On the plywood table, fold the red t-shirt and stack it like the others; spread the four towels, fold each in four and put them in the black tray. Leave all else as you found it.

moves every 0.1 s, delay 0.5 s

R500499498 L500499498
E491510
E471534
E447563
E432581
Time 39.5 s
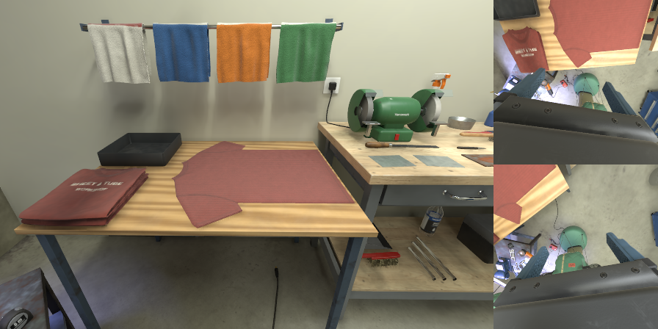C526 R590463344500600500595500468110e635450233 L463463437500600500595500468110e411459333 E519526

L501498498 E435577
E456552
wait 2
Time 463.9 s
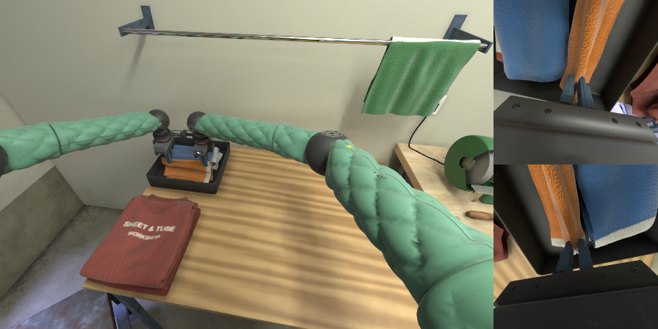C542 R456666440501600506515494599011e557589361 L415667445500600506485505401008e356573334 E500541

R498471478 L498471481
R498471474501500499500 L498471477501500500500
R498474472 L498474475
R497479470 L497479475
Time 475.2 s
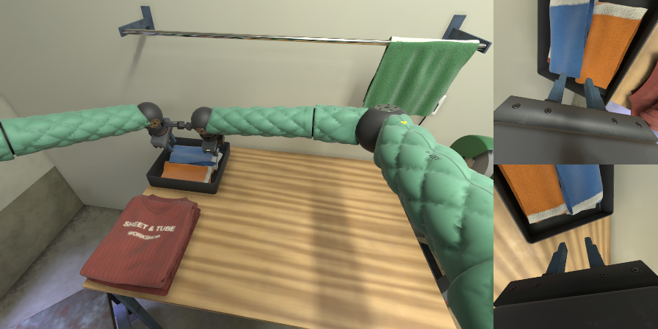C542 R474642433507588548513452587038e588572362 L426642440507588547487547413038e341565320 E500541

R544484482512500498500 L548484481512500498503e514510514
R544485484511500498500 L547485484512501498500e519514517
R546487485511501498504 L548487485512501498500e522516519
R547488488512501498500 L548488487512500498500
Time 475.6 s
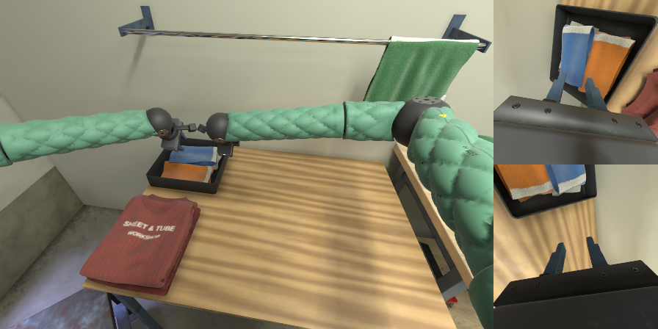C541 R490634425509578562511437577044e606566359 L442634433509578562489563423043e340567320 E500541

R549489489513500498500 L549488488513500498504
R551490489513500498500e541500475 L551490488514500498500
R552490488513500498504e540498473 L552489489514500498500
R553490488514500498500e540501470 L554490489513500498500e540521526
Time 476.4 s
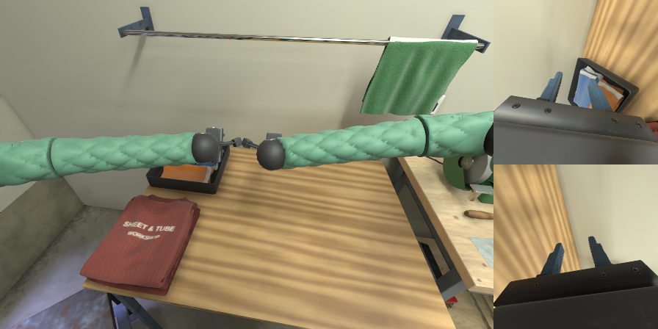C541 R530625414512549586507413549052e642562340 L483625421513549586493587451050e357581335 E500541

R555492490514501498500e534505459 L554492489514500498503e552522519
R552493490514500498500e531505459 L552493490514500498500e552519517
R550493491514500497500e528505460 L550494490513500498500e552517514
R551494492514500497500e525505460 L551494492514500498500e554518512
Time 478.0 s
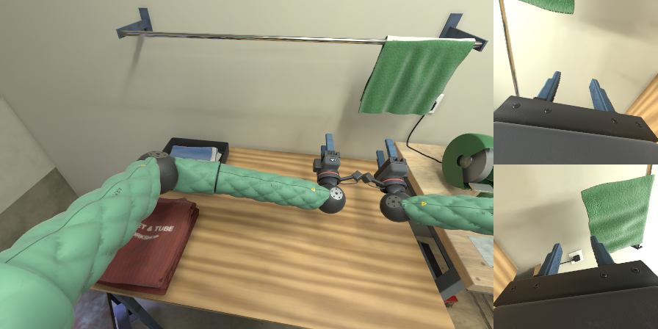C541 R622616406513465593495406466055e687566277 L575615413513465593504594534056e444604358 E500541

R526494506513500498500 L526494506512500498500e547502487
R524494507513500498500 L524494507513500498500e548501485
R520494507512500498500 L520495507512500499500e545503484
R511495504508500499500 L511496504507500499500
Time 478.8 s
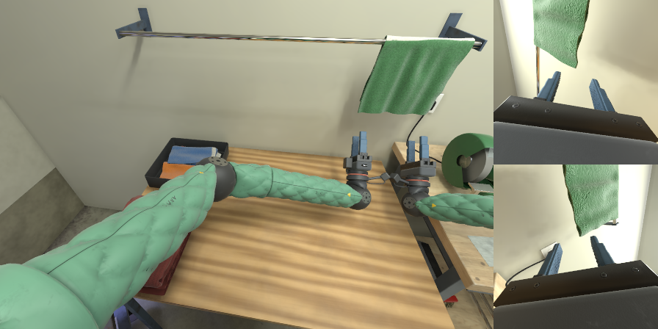C541 R649613411509430571490429431055e683570282 L602612418510430570510571570056e480604350 E500541

hold
R499500500
R498499500 L498499499
R498498500
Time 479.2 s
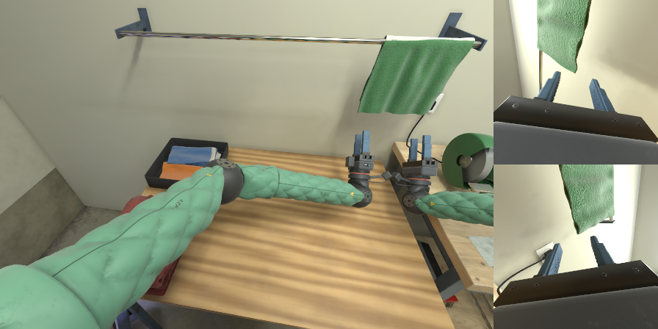C541 R649612411510429570490430430055e683570283 L602612418510429570510571570056e482604350 E500541

hold
hold
hold
R499490503500501500500 L500492505
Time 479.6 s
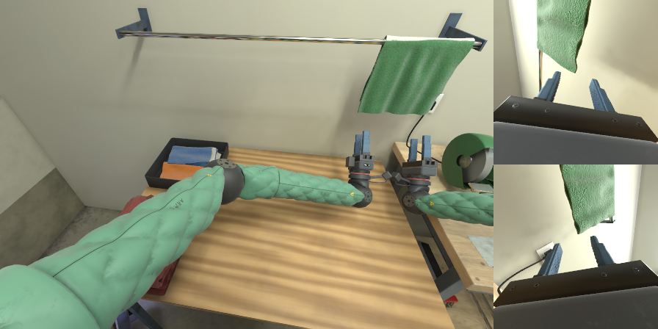C541 R649613412510429570490430430055e683570283 L602613418510429570510571570056e481604350 E500541

R499482507 L501486511
R499479509 L501483514
R500480509 L501484514
R500481509 L501484513
R500482510 L501484513
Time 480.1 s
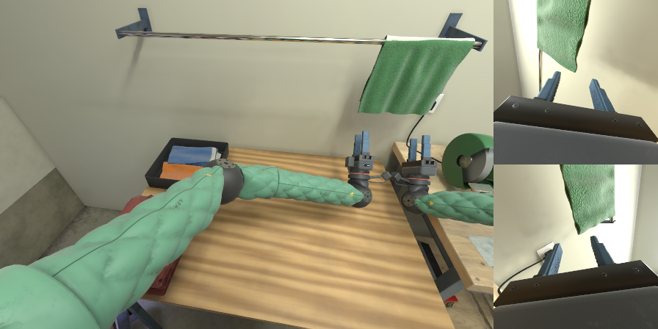C541 R649611412510429570490430430055e683570283 L602612419510429570510571570056e482603350 E500541

R500483511 L501484513
R500483512 L501483513
R501482513 L501483513
R501483514e494498514 L501484513
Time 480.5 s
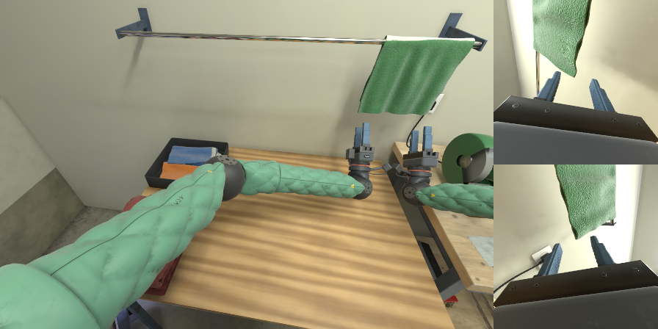C541 R649604416510429570489430430055e683568283 L603606425510429570510571570056e483600351 E500541

R501487511e494497514 L500486510
R500491507500501500487 L499490506500501501486
R499493502 L499493502
R498495498500500500480 L498496498500500500472e514500495
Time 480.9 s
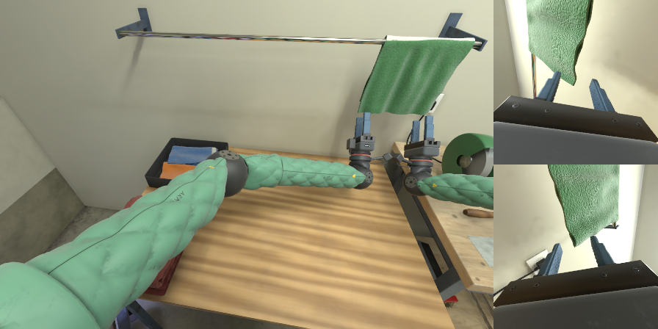C541 R650598422510429570489430430055e683567284 L604600432510429570510571570056e485597351 E500541

R499497496 L498497496
R499497496500500500486 L499497495501500500490
R499498496 L498498496500500500490
R498498496500500500493 L498498496500500500491
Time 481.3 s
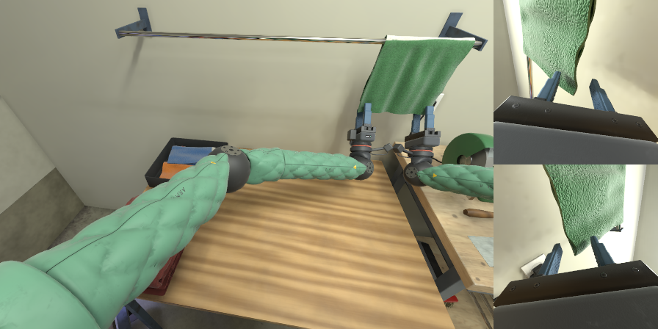C541 R650593426511429570489430430042e682565286 L605595436511429570510571570043e485594352 E500541

R498497496500500500493 L498497496500500500491
R498497497500500500495 L499497496500500500495
hold
hold
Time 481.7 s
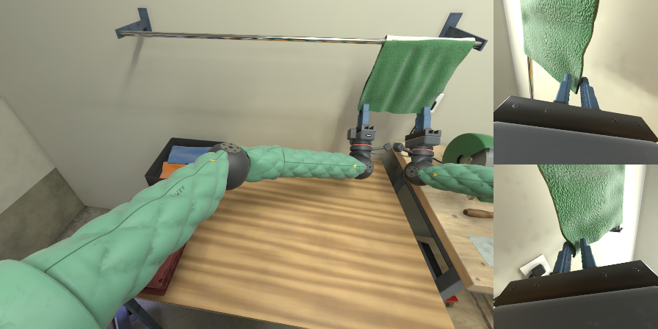C541 R650593426511429570489429430014e683565285 L605595435511429570510571570018e485593352 E500541

hold
hold
hold
L498498498
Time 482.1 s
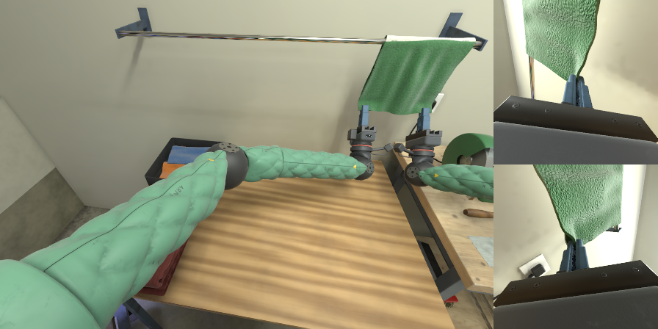C541 R650593425511429570489429430003e683565284 L604595434511429570510571570003e485593353 E500541

hold
R498497497
hold
R498497498
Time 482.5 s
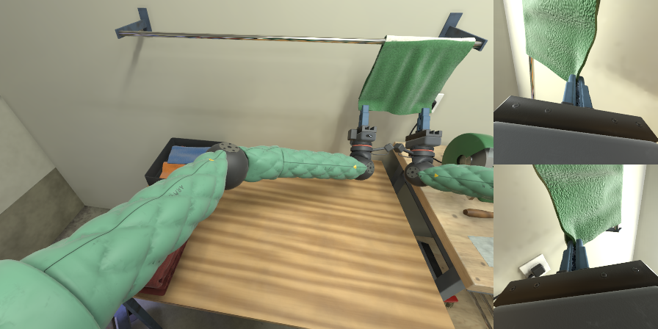C541 R650593425511429570489429430003e683565284 L604595434511430570510571570003e485593352 E500541

hold
hold
hold
R499497492493500500500 L497497490494500501500
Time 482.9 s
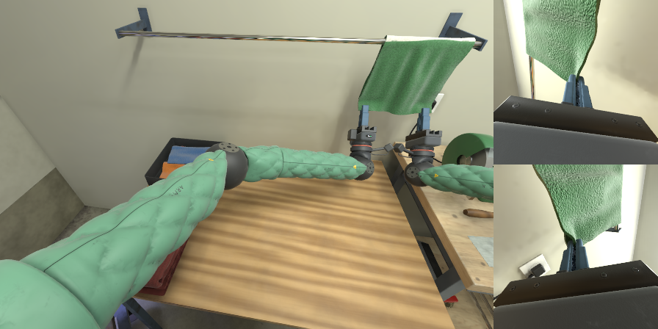C541 R650592424511429570489429430003e683565284 L604595434511429570510571570003e484593353 E500541

R499497485486500501500 L494496480487500501500
R498495478483500502500 L492492474484500502500
R496495477483499503500 L493491472483500502500e483502505
R496495477483499502500 L493490474484500502500
R497495478483499502500 L494490474484499502500
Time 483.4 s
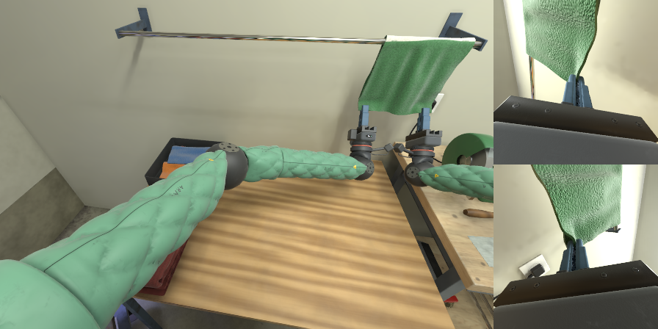C541 R650592424511430571489428431003e684564281 L604595434511430571510572569003e482593353 E500541

R496492475482500502500 L493488473483499503500
R494486472482500502500 L493484471483500502500e492499502
R492479469483500503500 L492477469483500502500
R492473467483500503500 L491473467483500502500
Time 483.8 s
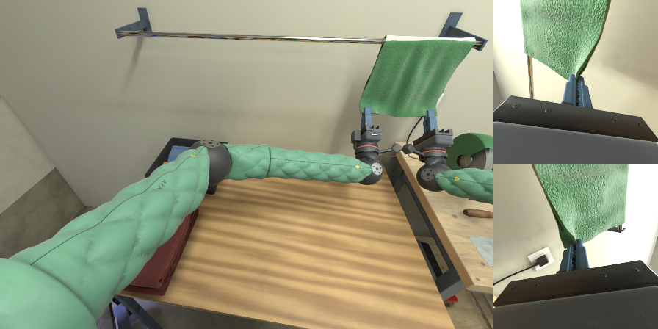C541 R649591416513450585492414450003e690560264 L602592423513450585508586550003e471593358 E500541

R491471467483499503500 L491472467483500502500
R491471469483499502500 L492473470483500502500e506496500
R492473472483500502500 L493474473483499503500e509494500
R492474473483500503500 L493474473483499503500e511495499
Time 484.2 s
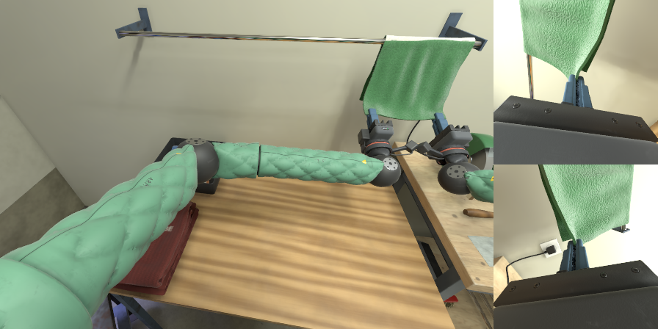C541 R648587405514474596496403475003e694558243 L599587412514474595504596526003e464592359 E500541

R492474474483500503500e499488481 L492474474483500502500e513496498
R492472474482500503500e499482486 L491471473483500502500e509498499
R490470473481500503500 L490471473483500503500e519494497
R488468472481500503500 L490469473482499503500e521492497
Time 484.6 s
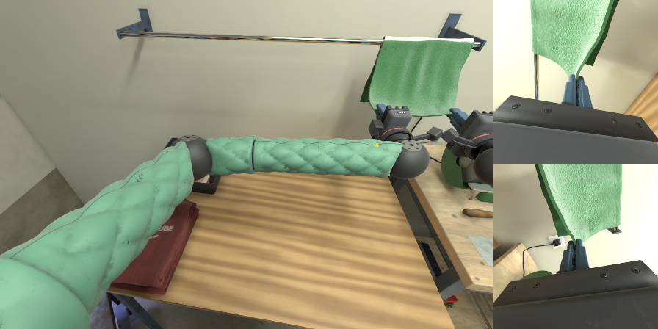C541 R644576392515500599499400500003e694558225 L596576399515500599500600500003e464590361 E500541

R490469473482500503500 L490469473482499502500
R489470473481500503500 L490470474482499503500e522488497
R489474477484500503500 L491473477485500502500e510463505
R490479482488499502500 L491478482489500502500e494440512
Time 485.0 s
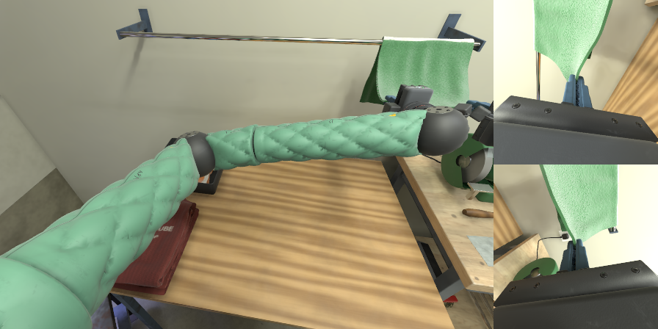C541 R641563379514529595504404529003e693552217 L592563386515529595495596472003e468588360 E500541

R491482484490500501500 L490481484490500501500e489439511
R491482485491500501500 L491482484490500501500e492450506
R488478481489500502500e501499519 L489477480488500501500e491444503
R486472476486500502500 L486473476486500502500e488440502
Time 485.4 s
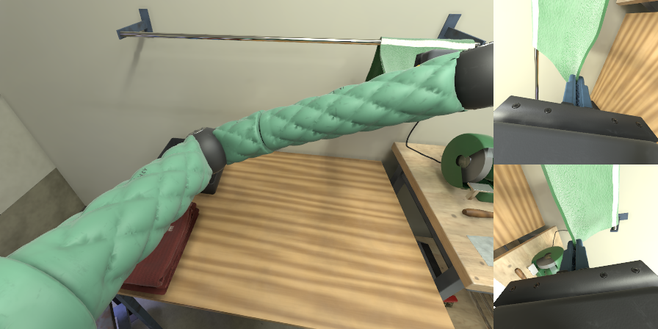C541 R637552370513550586507414550003e694551218 L589552377513550586492586450003e474580361 E500541

R483470473484500502500 L483470473484500502500e489444499
R483470476485500502500 L483470475485500502500e492455497
R488480484490500502500 L488480483490500502500e497472497
R495492494 L495493493e502490498
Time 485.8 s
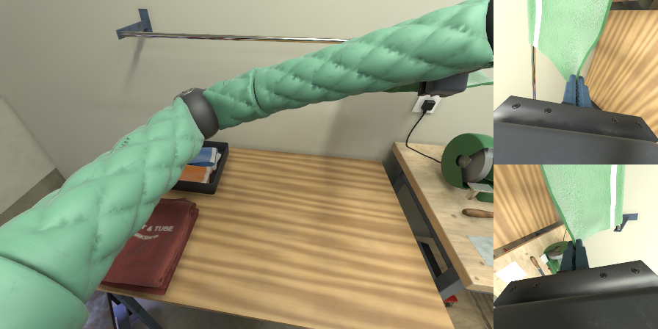C541 R634545363511563577509422562003e694551223 L586545370511562577491578438003e468555364 E500541

L500498498499500500500
L500499499
hold
hold
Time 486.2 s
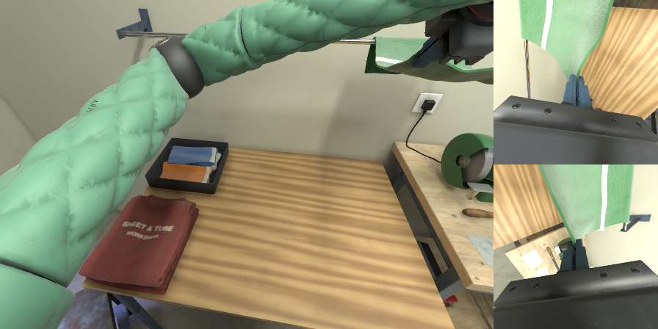C541 R628532352508578562511438577003e695549236 L579532360509578562489563423003e463534364 E500541

L497498498
R496498499 L496498498
hold
hold
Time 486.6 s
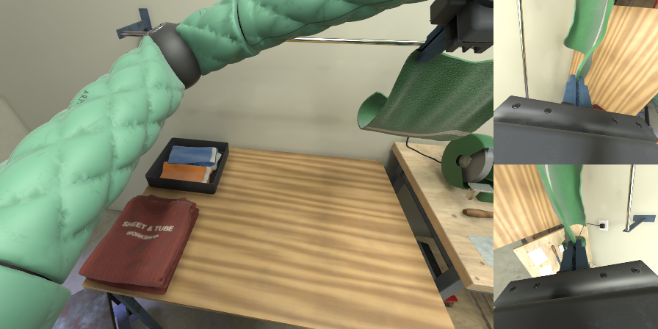C541 R628532352508579561511438578003e694549236 L580532359509578562489562422003e463533364 E500541

hold
hold
hold
hold
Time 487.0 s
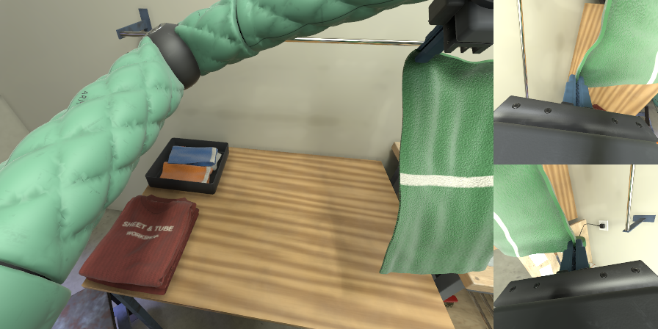C541 R627532352508578561511438578003e694549236 L579532359509578562489562423003e462533364 E500541

hold
R494499502 L493500503e492492500
R490501507 L487502507e481482500
R487503510500501499500 L482502511e475480500
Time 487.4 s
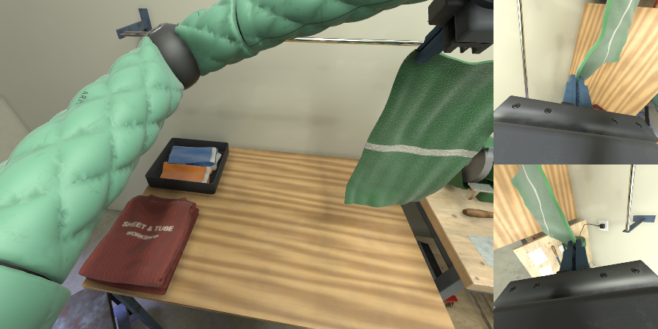C541 R627532352508578561511438578003e694549236 L579532359509578562489562423003e462533364 E500541

R485503511 L482503511e475481499
R484503512 L481504512500501500500e474480498
R484504513 L480505514e473480497
R482505514501500500500 L478505515501500500500e470476495
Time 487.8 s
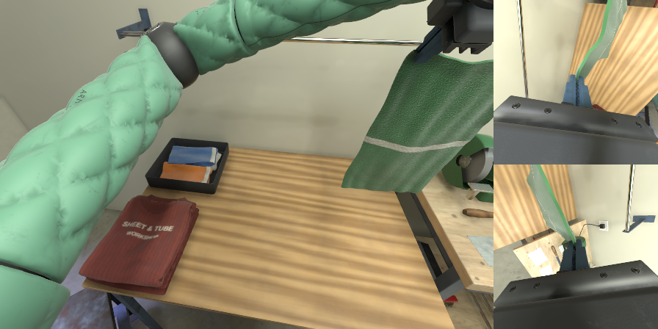C541 R626533353508578562511438578003e694549239 L577533361509578562489562423003e457529364 E500541

R479507517502500500500 L475506517502500499500e469484496
R475508520502501499500 L472507520502500499500e470499499
R471509522502500499500 L469510523
R468510526502500499500 L466511527502500500500
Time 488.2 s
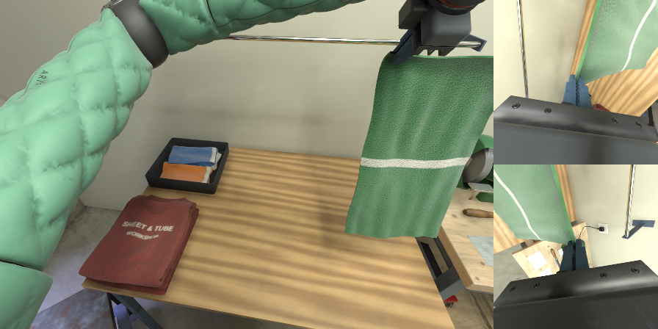C541 R620535359509578562511438577003e694548247 L570535366509578562488563423003e444519363 E500541

R467510527502500500500 L465511528
R465511528502500500500 L464512528502499500500
R464511528502500499500 L464512527502499500500
R464512528503501499500 L464512528503500500500
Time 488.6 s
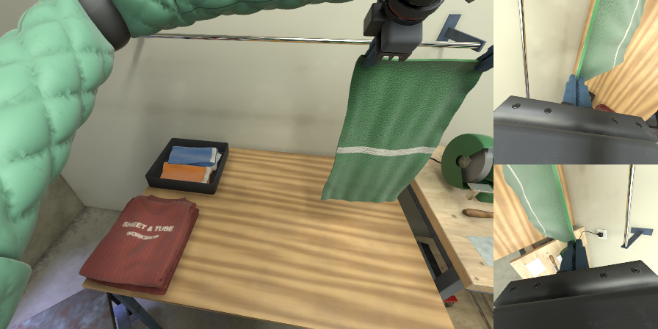C541 R611539367510577563511436576003e691548261 L560538375510576564489565425003e429516362 E500541

R465512527e482504543 L464512528e468514496
R465512528502500500500 L464512528502500500500e468514495
R465510527502500500500 L465511527502500500500e472518496
R467511526503500500500 L466512526502499500500e473525497
